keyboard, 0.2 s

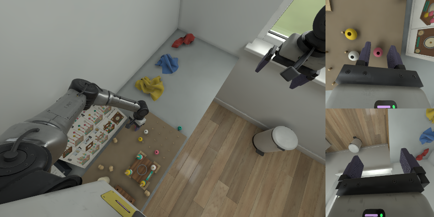R 345 341 253, 0 100 0, -83 0 56, 94. L -188 894 240, -37 84 -39, -72 0 69, 43. Base. Camera 1790, 0 92 38, 100 0 0

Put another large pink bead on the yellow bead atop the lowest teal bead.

L> f1 w1
